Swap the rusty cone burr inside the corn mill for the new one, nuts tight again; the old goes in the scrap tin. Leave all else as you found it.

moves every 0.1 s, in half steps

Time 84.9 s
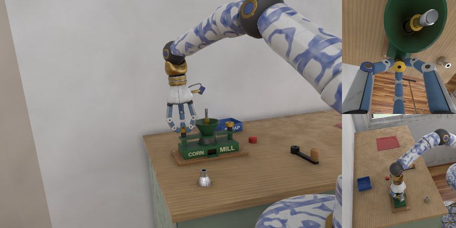C513 R505561462505600502504501400023t500481646i517511647m483509646e551482397

R503496499498474499500
hold
R502496501500500500500
hold
hold
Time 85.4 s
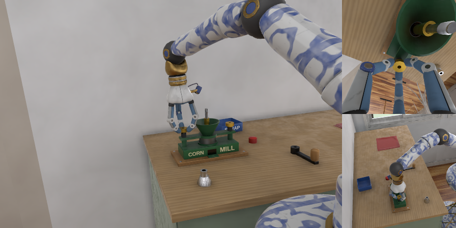C513 R505561462505600501517501401023t500481646i517511647m483509646e551482398

R502496501500504500500t500508496i488491493m513496494
R502496501500512500500t500503499i496497498m504499498
R502494501503550499500t500499500i501500500m499500500
R503492499504592500500t500499500i501501500m499500500
R501492498504614500500t500498500i501501500m499500500
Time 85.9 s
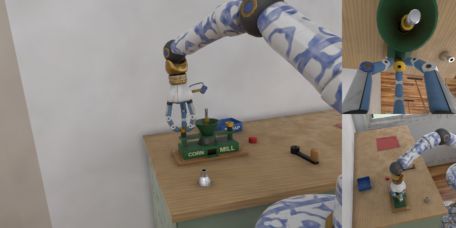C513 R505560462505600502472503404027t500479646i519512647m481511646e550481397

R501496498504618500500t500497500i501501500m499500500
R500498500504618500500t500497500i502501500m498500500
R500498500504618500500t500499500m498500499
R500498500506618501500i502501500
R500500500506618501500t500499500m499501500
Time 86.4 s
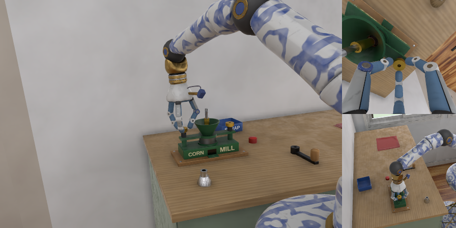C513 R505559462505600502402505480032t500477646i521513647m479512646e545480394

R500500500504618502500m499501501
R500502500504618502500
R500502500504616500500t500499500
R500502500504616500500
R500504500504618500500
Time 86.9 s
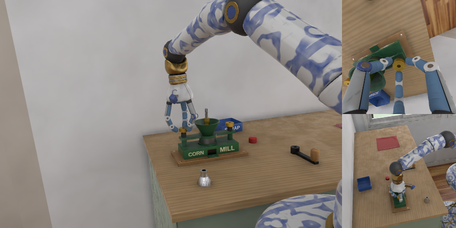C513 R505560462505600501435502576034t500475646i521513647m478512647e541480391

R500506500504610500500i501499499
R500504500504570500500
R500500500502526501500
hold
hold
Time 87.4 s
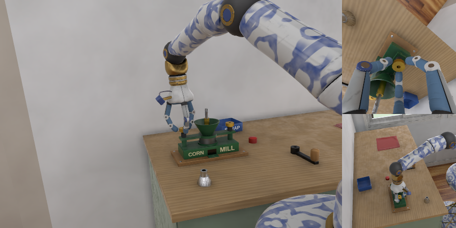C513 R505560462504600501472500596034t500475646i522512646m478512647e538480390

Rt500502500i498499500m502499500
R501500498500498500500t500504500i496498500m504498500
R501500498500496500500m504498500
R500500500500496500500t500504500i496498500m504498500
R500500500500496500500t500504501i496498501m501500500
R500500500500488500500t500499500i496498500
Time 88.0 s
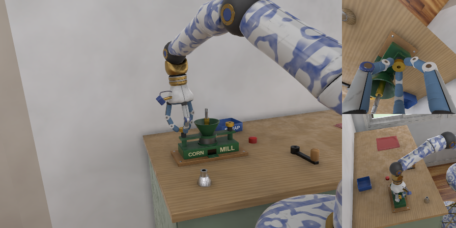C513 R505560462504600502470500595026t500479647i518510647m481511647e538480390

R500500500498450499500t500502499i496498498m505497498
R502500501496410498500t500507496i491494494m512493494
R503500499494388499500t500510495i490492493m514492493e512500508
R503498499494384499500t500511495i489491493m513492493
R500498500496384500500t500512495i487490493m514491493
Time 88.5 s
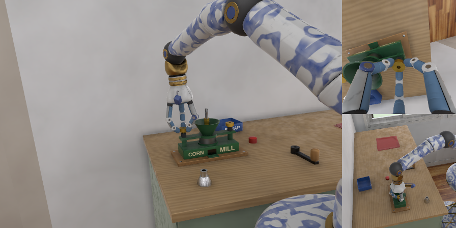C513 R505561462505600501412504548023t500480646i516511646m484510646e541480392

R502498501496382500500i487489492m514490492
R503498499496384500500
R502498501496384500500
R502496501496384498500
R502496501496382498500
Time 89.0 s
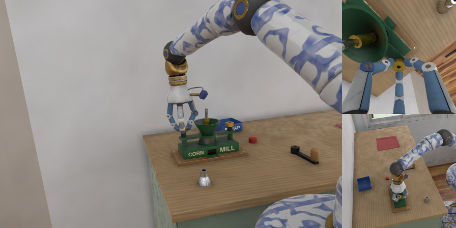C513 R505561462505600502416505446023t500480646i517510646m484510646e546480394

R502496501494382499500
R502496501494384499500
R502496501496384500500
R502496501496390500500i486488491m513490493
R501496503498430499500
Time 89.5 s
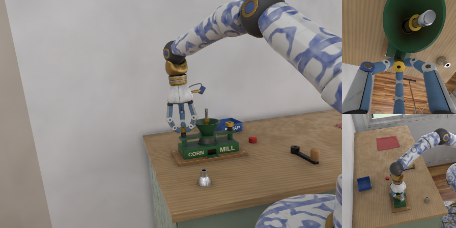C513 R505561461505600501505501400023t500480646i517510646m484510646e551482398

R501496503500474500500
hold
hold
Rt500509496i490491494m510491495
R499496502500512500500t500503499i497497499m503497499
